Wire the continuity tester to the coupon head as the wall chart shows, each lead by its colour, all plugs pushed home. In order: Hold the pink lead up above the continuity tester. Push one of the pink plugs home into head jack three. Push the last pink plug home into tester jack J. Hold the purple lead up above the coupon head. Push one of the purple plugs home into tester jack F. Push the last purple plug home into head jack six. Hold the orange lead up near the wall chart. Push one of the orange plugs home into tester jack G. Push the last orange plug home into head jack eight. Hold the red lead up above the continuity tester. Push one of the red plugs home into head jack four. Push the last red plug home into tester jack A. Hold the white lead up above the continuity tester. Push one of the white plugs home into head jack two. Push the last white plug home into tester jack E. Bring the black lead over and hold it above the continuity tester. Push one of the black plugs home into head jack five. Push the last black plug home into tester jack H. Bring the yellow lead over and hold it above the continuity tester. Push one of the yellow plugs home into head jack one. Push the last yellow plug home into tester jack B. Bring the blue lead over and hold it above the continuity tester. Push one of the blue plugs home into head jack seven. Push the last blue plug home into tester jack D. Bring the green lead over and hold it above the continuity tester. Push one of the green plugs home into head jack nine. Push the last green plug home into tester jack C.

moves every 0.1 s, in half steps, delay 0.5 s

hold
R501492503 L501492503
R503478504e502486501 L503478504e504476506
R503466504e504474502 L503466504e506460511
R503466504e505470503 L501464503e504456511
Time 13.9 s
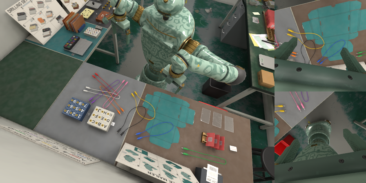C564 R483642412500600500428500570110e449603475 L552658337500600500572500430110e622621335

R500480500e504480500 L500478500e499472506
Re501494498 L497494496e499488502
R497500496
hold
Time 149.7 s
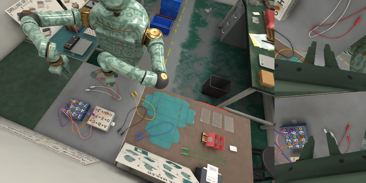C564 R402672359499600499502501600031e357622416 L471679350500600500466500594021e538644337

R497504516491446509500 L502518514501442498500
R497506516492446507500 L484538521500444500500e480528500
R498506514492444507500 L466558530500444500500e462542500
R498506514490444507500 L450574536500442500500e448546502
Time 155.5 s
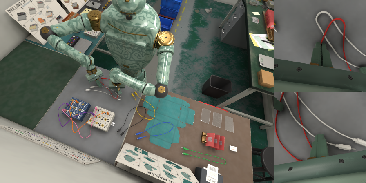C564 R441719366528588462419499441000e366649422 L476722358500600499400500493002e544667335

L507436494
L512428493
L514424489
L510422487
L502424490
L494424493
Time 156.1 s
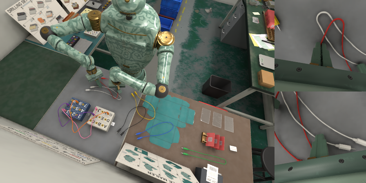C564 R441719366528588462419499441000e366649422 L477713358500600500400500493002e544662333

L487424494
L483422494
L481424493498500499500
L481424493498502499500
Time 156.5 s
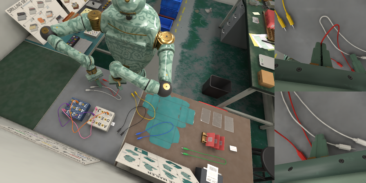C564 R441719366528588462419499441000e366649422 L478699355500600500400500493002e545651331

L483424494500504500500
L484422497500508500500
L484422497500512500500
L484420497500516500500
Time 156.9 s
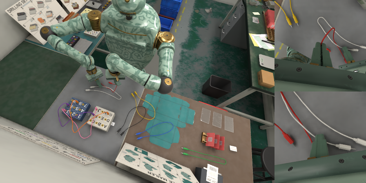C564 R441719366528588462419499441000e366649422 L475680354500600499400500493002e541639331

L486420498500524500500
L487418500500530500500
L487418500500534500500
L487418499500538500500
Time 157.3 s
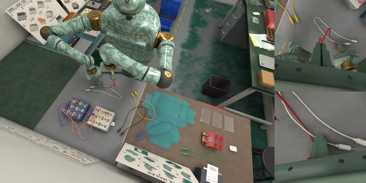C564 R441719366528588462419499441000e366649422 L472665353500600499400500497002e538626333

L487418499500540500500e487440533
L487420499500538500500
L488432501500532500500
L493450501499524502500
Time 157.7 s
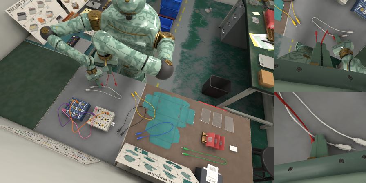C564 R441719366528588462419499441000e366649422 L468647352500600500401500516002e535612338

L497472501499512502500
hold
L500500500
L500500500
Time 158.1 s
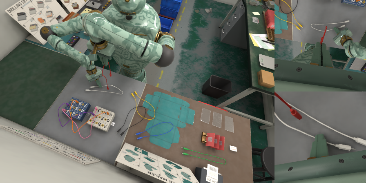C564 R441719366528588462419499441000e366649422 L465628352501600500411500546002e532599346

hold
hold
hold
hold
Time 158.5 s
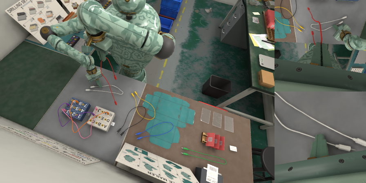C564 R441719366528588462419499441000e366649422 L465625352500600500414500551002e531596348

hold
hold
hold
hold
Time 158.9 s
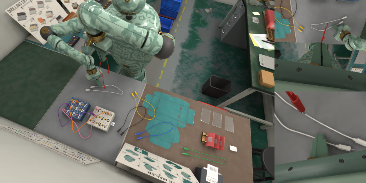C564 R441719366528588462419499441000e366649422 L465625352500600500414500551002e531596348

hold
hold
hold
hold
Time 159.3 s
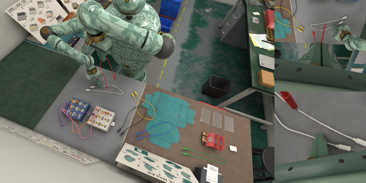C564 R441719366528588462419499441000e366649422 L465625352500600500414500551002e531596348

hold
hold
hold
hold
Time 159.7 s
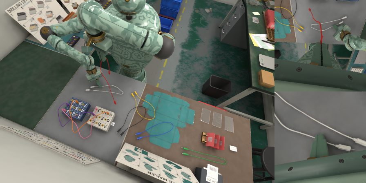C564 R441719366528588462419499441000e366649422 L465625352500600500414500551002e531596348

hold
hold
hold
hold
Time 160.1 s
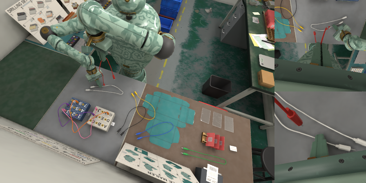C564 R441719366528588462419499441000e366649422 L465625352500600500414500551002e531596348

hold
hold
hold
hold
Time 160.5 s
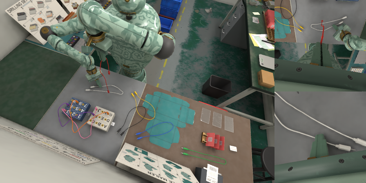C564 R441719366528588462419499441000e366649422 L465625352500600500414500551002e531596348

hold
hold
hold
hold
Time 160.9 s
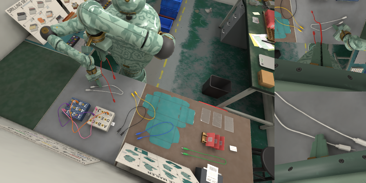C564 R441719366528588462419499441000e366649422 L465625352500600500414500551002e531596348

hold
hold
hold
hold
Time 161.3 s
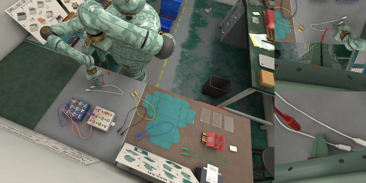C564 R441719366528588462419499441000e366649422 L465625352500600500414500551002e531596348

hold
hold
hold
R501500503501500498521
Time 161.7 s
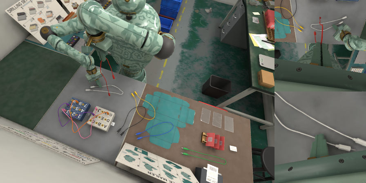C564 R441719366528588462419499441000e366649422 L465625352500600500414500551002e531596348

R500484504 L501500498500504500500
R498466504 L503500495500508500500
R499454502 L505498489500512500500
R501450498 L507498486500518500500
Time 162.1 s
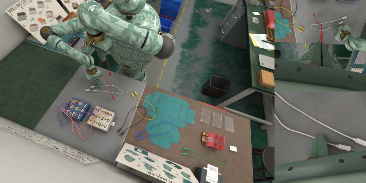C564 R441719366528588462419499441000e366649422 L465625352500600500414500551002e531596348

R509454486498500499500 L509498480500524500500
R519460474495500497500 L509498476500528500500
R529460456492500494500 L511500472500530500500
R538456443490500493500 L512500470500534500500
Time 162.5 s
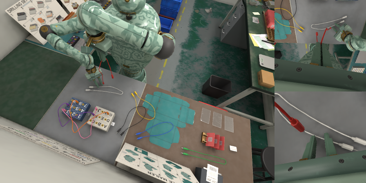C564 R441714366528588462419500441021e365645423 L465625351500600500416500554002e532596348

R542452438490500493500 L512498470498534499500
R542454438488500492500 L514500471497534501500
R537464444490500493500 L513514473499534502500
R534478452492500494500 L510530474500530500500
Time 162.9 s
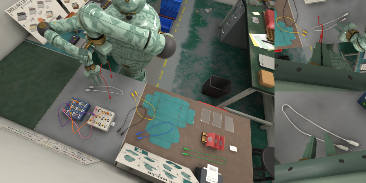C564 R444704362529587460419500441021e367641419 L467625346500600500428500569002e534595348

R527500462494500495500 L508542477500524500500
R521518470 L508546484500520500500
R514524480 L505538489500514500500
R509522491 L503526493500508500500
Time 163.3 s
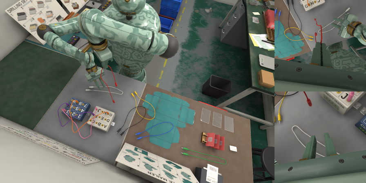C564 R454694348535581453419500441021e372639409 L470626339500600499451500587002e537595347

R504512497 L501514498500504500500
R502504501498500499500 L501504503500502500500
L501498503
hold
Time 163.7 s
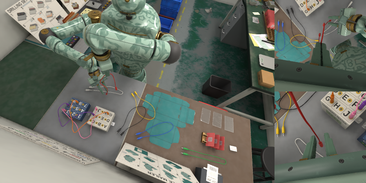C564 R458695341537579451419501441021e376642404 L471634335500600500464501593002e540601343

hold
hold
hold
hold
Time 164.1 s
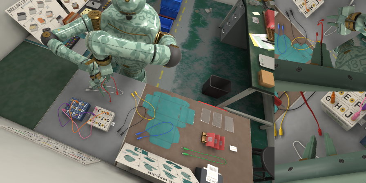C564 R459698340537579450419500441021e377644403 L471637334500600500467500594002e540602342

hold
hold
L497498507
L495498515
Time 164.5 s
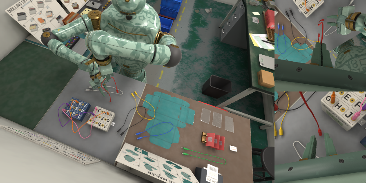C564 R459698340537579450419500441021e377644403 L471637334500600500467500594002e540602342

L492496521
L492496518
L495498511
hold
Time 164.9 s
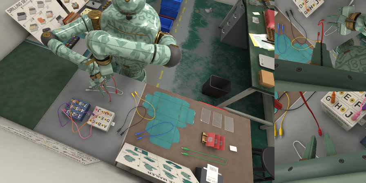C564 R459698340537579450419500441021e377644403 L471637334500600500467500594002e540602343

hold
hold
hold
hold
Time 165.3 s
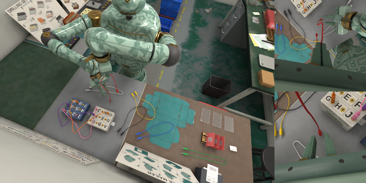C564 R459698340537579450419500441021e377644403 L469637338500600500467500594002e538601343

L502500501
hold
hold
hold
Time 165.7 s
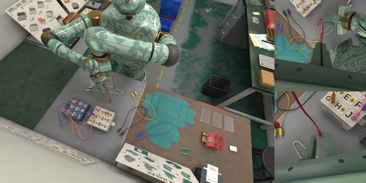C564 R459698340537579450419500441021e377644403 L470637338500600500467500594002e538601343

hold
L499496506
L498492510
L497494507
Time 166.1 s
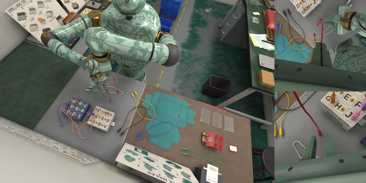C564 R459698340537579450419500441021e377644403 L470637338500600500467500594002e538602343

hold
hold
hold
hold
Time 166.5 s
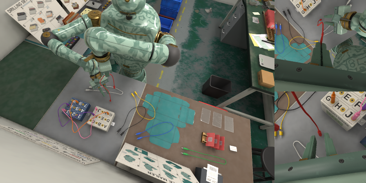C564 R459698340537579450419500441021e377644403 L470636338500600500467500594002e538601343

hold
hold
R509518495506500505513
R516540490515500509500
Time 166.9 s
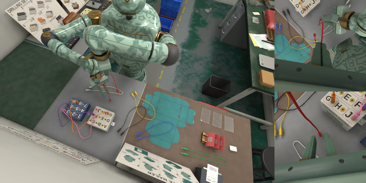C564 R459698340537579450419500441021e377644403 L469636339500600500467500594002e538601343

R518550484515500509500
R517548483512500508500
R516542485
R512532488
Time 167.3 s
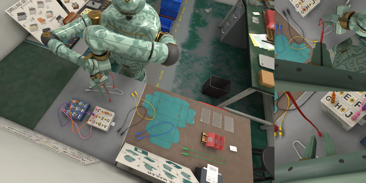C564 R460699340536580452419500441034e378644402 L469636339500600500467500594002e538601343

R507518494
hold
R500498500
hold
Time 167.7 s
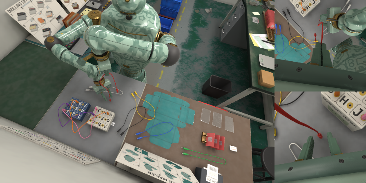C564 R463709336531586459419501441034e385647394 L469636339500600500467500594002e538601343

hold
hold
hold
R500498500
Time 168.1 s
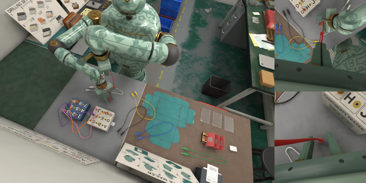C564 R465713335531586459419501441034e386648393 L469636339500600500467500594002e538601343

hold
hold
hold
hold
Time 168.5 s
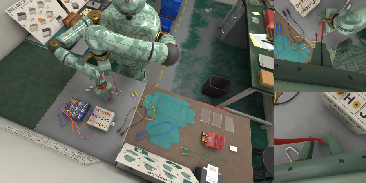C564 R464712335531586459419501441034e386648393 L469636339500600500467500594002e538601343

hold
R500500500500500500466
hold
hold
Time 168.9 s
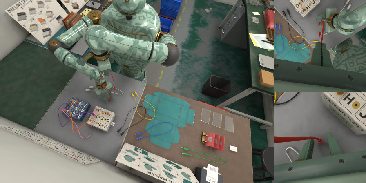C564 R464712335531586459419501441034e386648393 L469636339500600500467500594002e538601343

hold
hold
hold
hold
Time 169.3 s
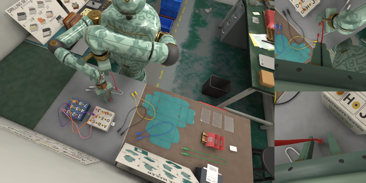C564 R464712335531586459419501441019e386648393 L469636339500600500467500594002e538601343

R495476502500502500500 L502480501
R487452500500504500500 L502460501
R465434499498510499500 L504448497
R446428497496514498500 L507450490
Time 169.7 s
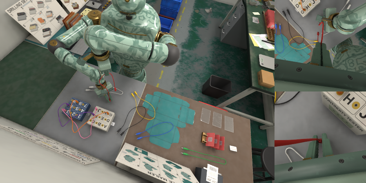C564 R464712334531586459419501441011e386648393 L469636339500600500467500594002e538601343

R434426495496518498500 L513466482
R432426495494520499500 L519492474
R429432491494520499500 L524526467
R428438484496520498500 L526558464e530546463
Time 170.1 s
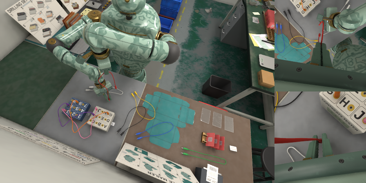C564 R462706334530586458418501443011e383643396 L469631338500600500467500594002e537597346

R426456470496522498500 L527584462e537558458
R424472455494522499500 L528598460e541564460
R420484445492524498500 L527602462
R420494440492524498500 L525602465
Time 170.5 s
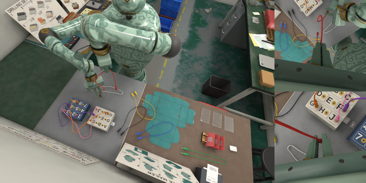C564 R447690334525583451411500455011e375635406 L473626334500600500467500594002e540596347

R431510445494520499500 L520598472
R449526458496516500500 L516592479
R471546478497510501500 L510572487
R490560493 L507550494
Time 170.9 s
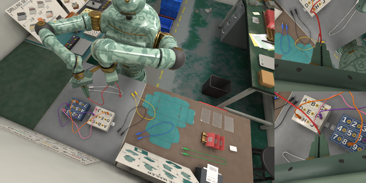C564 R431681326518581444405500469001e372633411 L478645325500600500467500594002e548609338

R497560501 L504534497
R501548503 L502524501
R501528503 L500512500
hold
